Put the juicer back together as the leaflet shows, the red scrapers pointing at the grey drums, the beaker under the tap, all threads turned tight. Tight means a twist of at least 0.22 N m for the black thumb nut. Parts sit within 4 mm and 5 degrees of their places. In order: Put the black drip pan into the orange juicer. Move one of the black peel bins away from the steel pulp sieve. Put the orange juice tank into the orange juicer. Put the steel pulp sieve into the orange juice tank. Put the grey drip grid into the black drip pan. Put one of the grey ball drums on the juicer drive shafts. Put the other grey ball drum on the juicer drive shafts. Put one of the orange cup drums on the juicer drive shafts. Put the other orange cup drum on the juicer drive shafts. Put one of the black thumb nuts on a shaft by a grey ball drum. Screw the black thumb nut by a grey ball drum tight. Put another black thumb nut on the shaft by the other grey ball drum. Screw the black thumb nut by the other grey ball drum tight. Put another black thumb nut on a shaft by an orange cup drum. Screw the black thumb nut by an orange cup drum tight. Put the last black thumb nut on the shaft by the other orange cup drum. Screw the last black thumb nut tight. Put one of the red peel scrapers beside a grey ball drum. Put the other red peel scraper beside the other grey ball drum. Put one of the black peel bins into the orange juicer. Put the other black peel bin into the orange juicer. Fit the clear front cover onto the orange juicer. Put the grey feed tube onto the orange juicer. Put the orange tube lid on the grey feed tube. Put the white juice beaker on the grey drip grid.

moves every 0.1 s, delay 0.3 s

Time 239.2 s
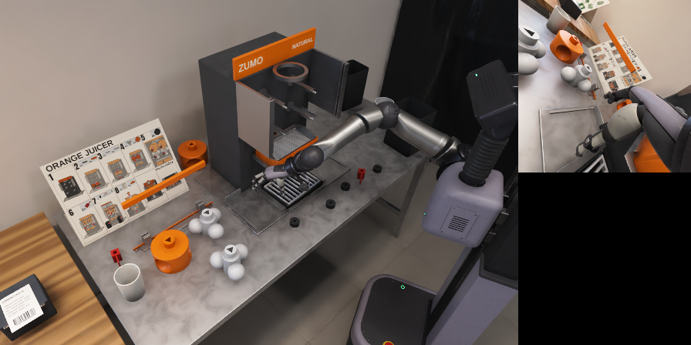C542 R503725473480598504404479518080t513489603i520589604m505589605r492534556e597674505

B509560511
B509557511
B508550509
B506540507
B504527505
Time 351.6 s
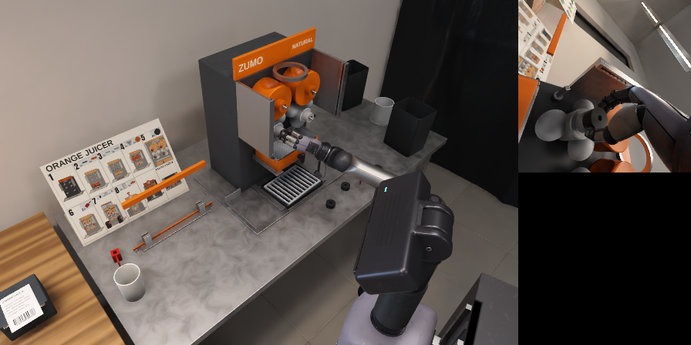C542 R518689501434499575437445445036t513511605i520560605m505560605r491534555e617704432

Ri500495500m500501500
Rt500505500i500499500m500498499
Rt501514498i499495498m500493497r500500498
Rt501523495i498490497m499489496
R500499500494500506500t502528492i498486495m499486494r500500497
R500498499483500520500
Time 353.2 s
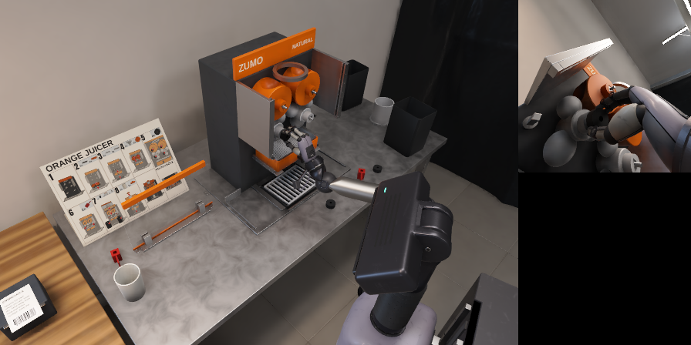C542 R518688501434499575508401507027t511515605i520553605m505555605r491535549e613707435

R499503499453500553500
R498503499453500553500
R498502498453500553500
R497502498453500553500
R497501498453500553500
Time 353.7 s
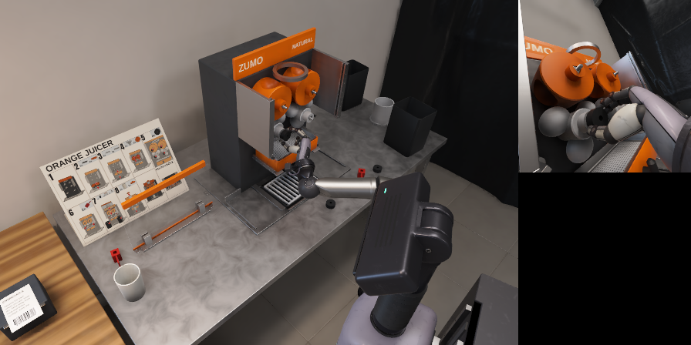C542 R519689502434500575567454558027t513515604i521554605m506555606r491535547e604696440

R497501498453500553500
R497501497453500553500
R497500497453500553500
R496500497453500553500
R496499497454500552500
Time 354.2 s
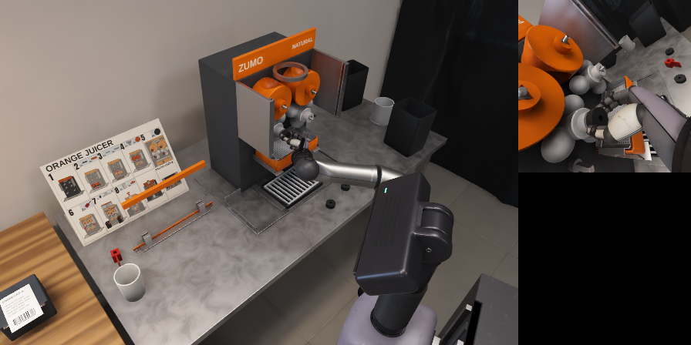C542 R519690502434500576566549557027t513515604i521554605m506555606r491535547e602691440

R497499497454500552500
R497498498454500552500
R497498498454500553500
R498497498454500553500
R498497498454500553500
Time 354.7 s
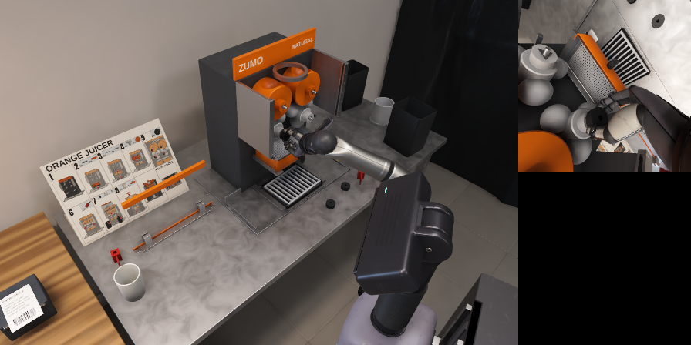C542 R519690502435500576505600504027t514515604i521554605m506555606r491535547e606694439

R498497499454500553500
R499497499454500553500t501520495i498491497m499490495r500501499
R499497499454500553500t500507499i499497499m500496499r500501500
R499497500456500550500t500499500i500501500m500501500r500499500
R500498500468500536500t500499500i500502500m500503500r500499501e505519494
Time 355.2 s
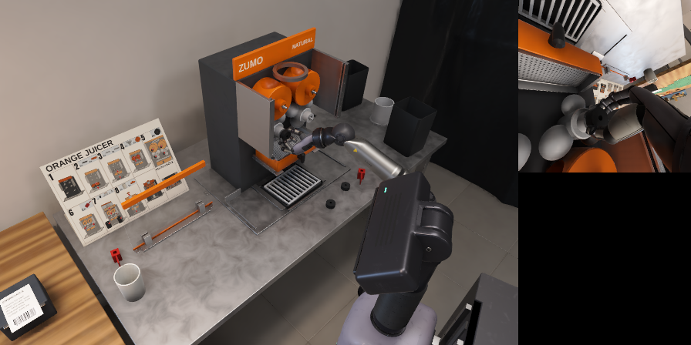C542 R518690501435500576440561448027t514515605i521554605m506555606r491535547e611702436

R500499500482500520500t500498500i500504500m500504500
R500500500493500508500t500497500i500504500m500504500
Rt500495500i500512500m500510500r500499503
Rt499499500i500509500r500499505
Ri499506500
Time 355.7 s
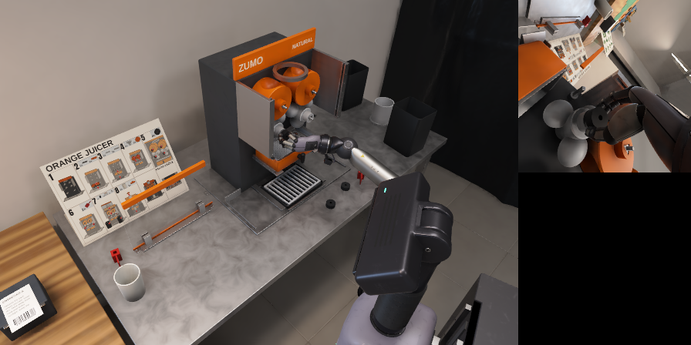C542 R518689502434500576425485435032t514512605i521557605m505558605r491535548e614711434

Rt499502500i499501500r500500504
R499499498508500491500r500500503
R499500498522500475500
R499500498535500460500
R500501499543500451500
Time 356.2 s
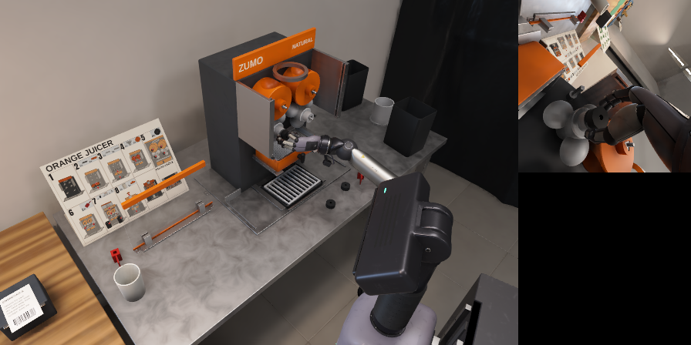C542 R518689502434500576426482435044t513510605i520568606m505567606r491534553e614711434

R500500500546500448500
R500500501547501447500
R501500501547501446500
R501499501547501446500
R501498501547501446500t500501500
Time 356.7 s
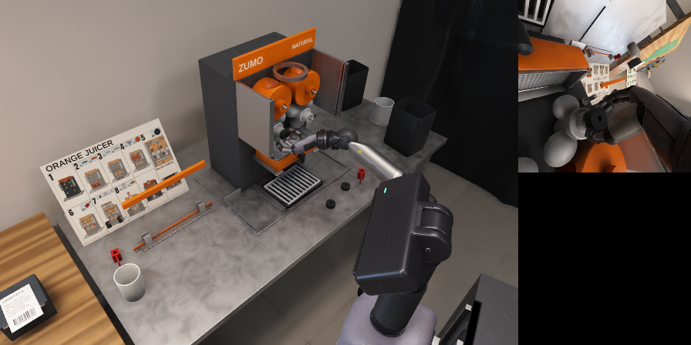C542 R518690501434499575434547442044t513511605i520567606m505568606r491534555e612704436

R501498501547501447500
R501499500547501447500
R500499500548500447500
R500499499548500446500
R500498499547500446500
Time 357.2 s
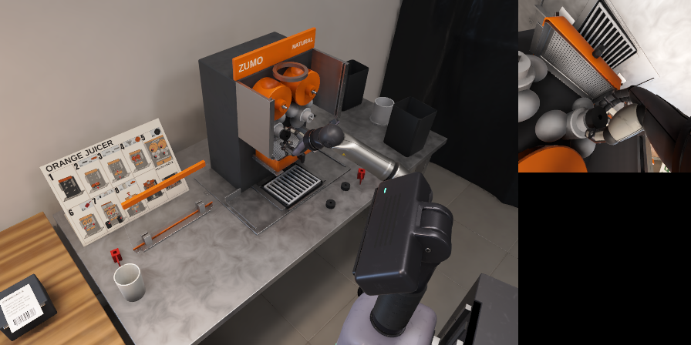C542 R518690502434500575495600495043t513511605i520567606m505568606r491534555e606695439

R500497499547500447500
R500498499547500447500
R500498499547500447500
R500498499548500447500
R499498499548500447500
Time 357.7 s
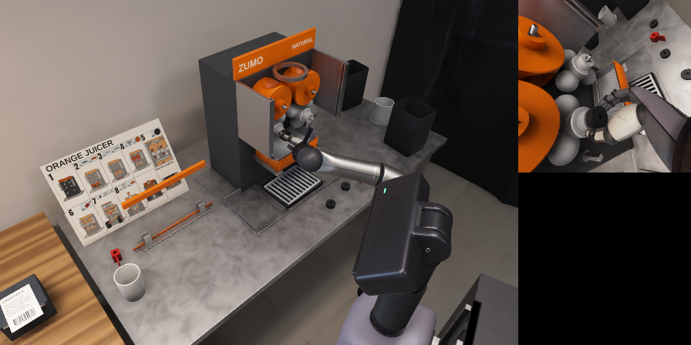C542 R518690502434501575561559553043t513511605i520567606m505568606r491534555e602691440

R499498498548500447500
R499498498547500447500
R500499498547500447500
R500499498547500447500t500505500i500495500m500495500
R500500498548499447500
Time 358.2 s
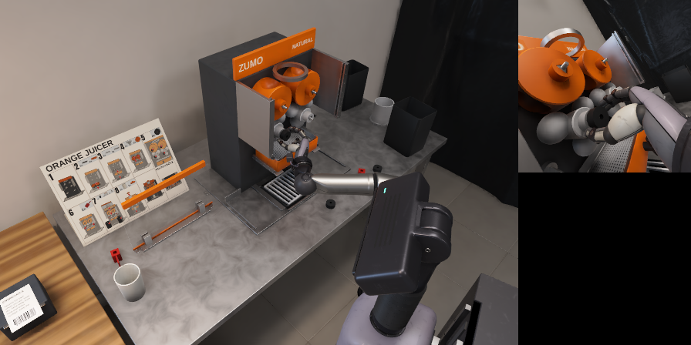C542 R518689502434500576570464561043t513511605i520567606m505568606r491534555e603695440

R500501499540500455500t500505500i500495500m500495500
R501502500525500471500t500499500i500494500m500494500
R501501500512500486500i500494500m500494500
R500500500504500495500i500494500m500494500
Rt500501500i500498500m500499500
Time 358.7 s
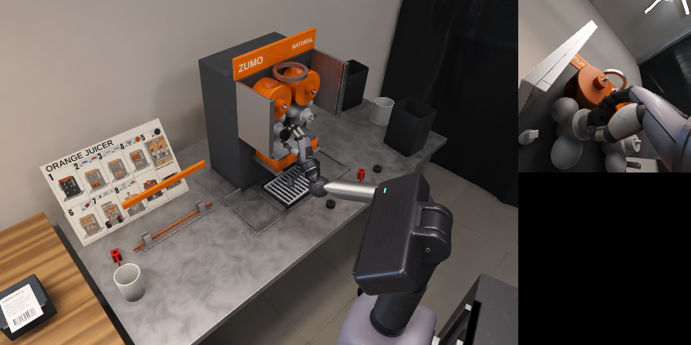C542 R518689502434499575518403515035t513515605i520563606m505563605r491534555e611706436

Rt500509499i500496499m500496499
Rt501519496i499491497m499492496r500500498
R499499500497500503500t502527492i498486495m499487494
R500499500486500516500t502527491i498486495m499487494r500500498
R500499500472500532500t502528491i498485495m500485494r500500498
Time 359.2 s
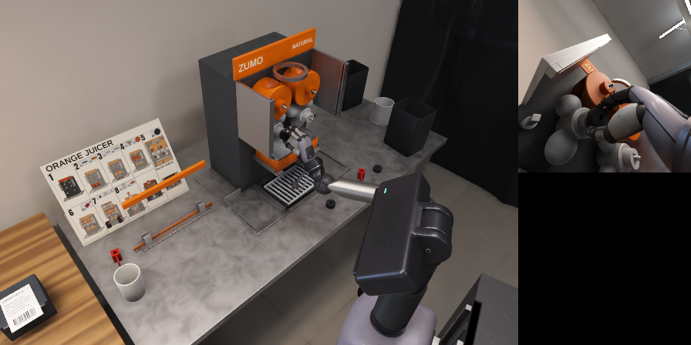C542 R518689502435500576505400504030t513515605i520558606m505558606r491534555e613707435

R501500500462500543500r500500498
R501500500457500548500m500486495r500500498
R500501500455501550500i498486496r500500498
R500502499455501551500
R500502499455501551500r500501498
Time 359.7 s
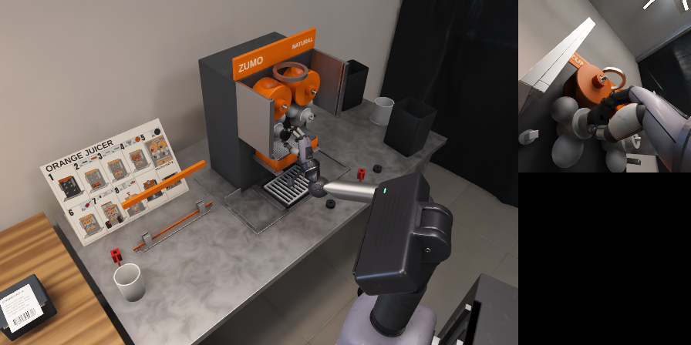C542 R518689502434500575532409528026t512517604i520556605m505557605r491534552e610704437

R499502499455501550500
R499502499455500550500
R499502498454500550500t505528490r500501498
R499502498454500551500
R498502498454500551500
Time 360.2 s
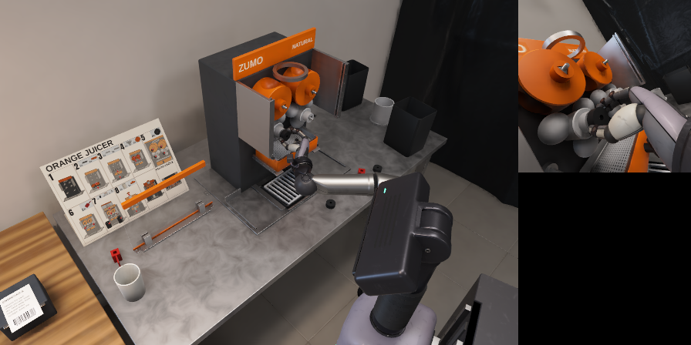C542 R519689502434499575574481565026t512517604i521556605m506557605r491535549e602694440

R498501498455500551500
R498501497455500550500
R498500497455500551500
R498500497455500551500
R498499497455499551500
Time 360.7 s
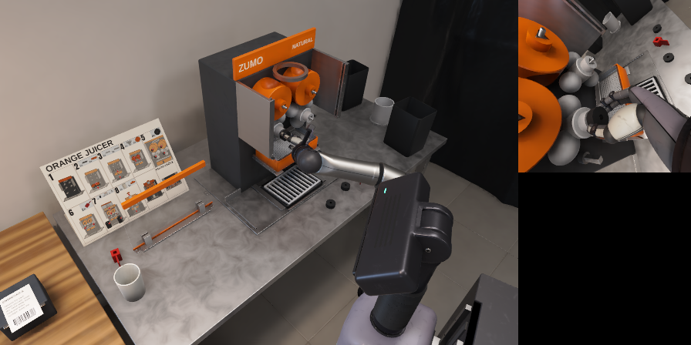C542 R519690502435499576554570547026t514517604i521556605m506557605r491536547e602691440

R498499497455499551500
R498499497455499551500
R498498497457500549500
R499498498469500535500
R499498498483500520500
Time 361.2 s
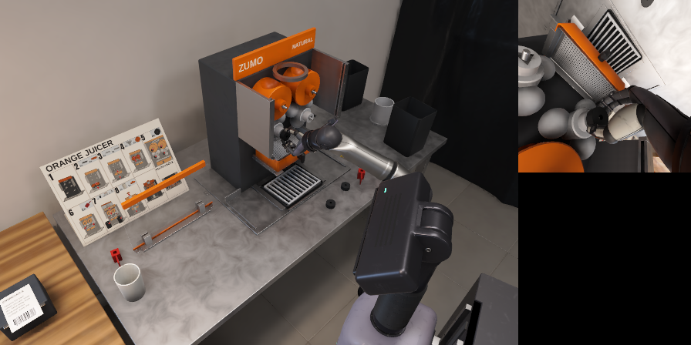C542 R518690502435500576488599490026t514517604i521556605m506556605r491536547e607695438

hold
hold
hold
Rt509529491
R498497497497499504500
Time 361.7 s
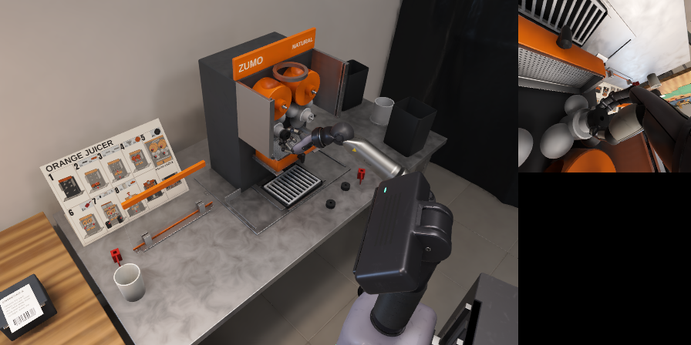C542 R518690502435500576448572455026t509517604i521555605m506557605r491536547e610701437

R498497497490499512500t510529490
R498497497483500520500
R498497497479500525500
R499497497482500522500t511529490
hold
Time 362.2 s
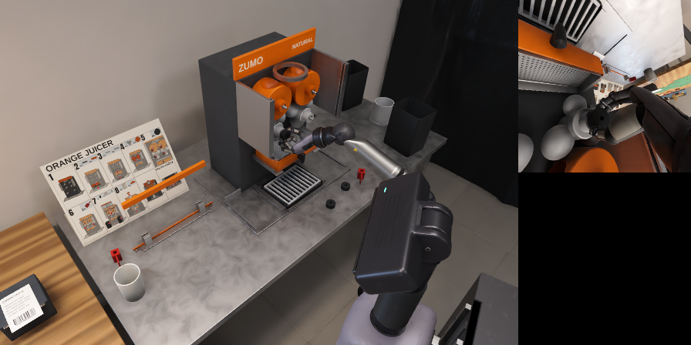C542 R518690502435501576443565450026t509517604i521555605m506557605r491536547e610701437

R499497497495500507500t514529490i496487495m498484493
hold
hold
Rt515529490
Rt513523494i498490497m499488496
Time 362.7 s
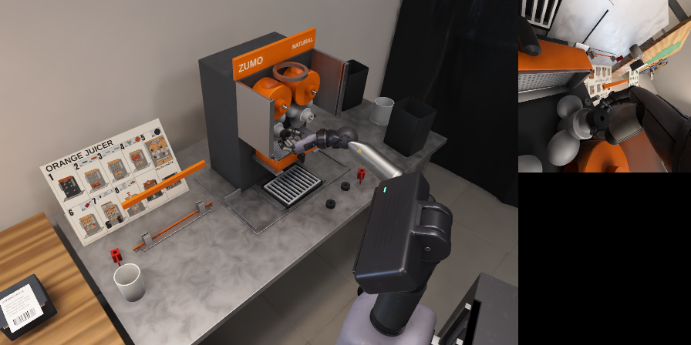C542 R518690502435501576431541440025t508518604i521554605m506558605r491536547e612705436

Rt505508499i499497499m500496499
Rt500499500i500501500m500501500
Rt500498500i500502500m500502500
Rt500497500i500503500m500503500
Rt500496500i499503500m500504500
R499499499t502493500i499510500m500507500r500499504
Rt503496500r500498505
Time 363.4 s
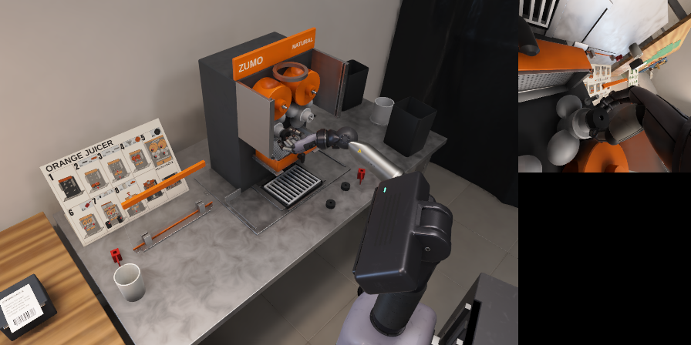C542 R518690502435500576431540440031t508515604i522558606m506560606r491536547e612705436

Rt504499500i499506499m499503499r500498506
Rr500499504
Rt502502500i499500500r500500503
hold
hold
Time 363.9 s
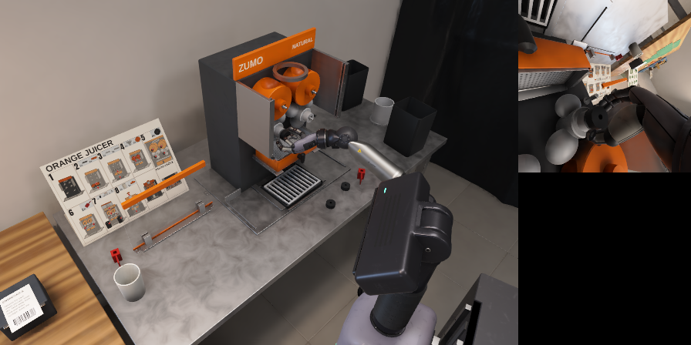C542 R518689502435500576431540440044t511510604i520567605m506567605r491534553e612705436

Rr500500501
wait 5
R499500498
hold
hold
R500499499
hold
hold
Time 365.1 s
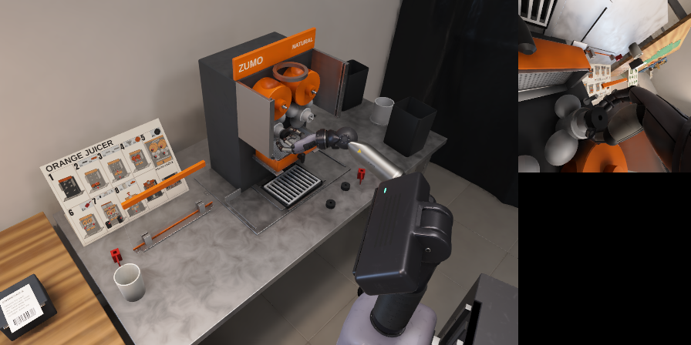C542 R518689501435500576431540440043t512512604i519567605m505567605r491534555e612705436

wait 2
R502499496
R505499492
R512499485e512512491
R517499479e513518489
R518500478e513520488
R516499481e511517489
R510499488
hold
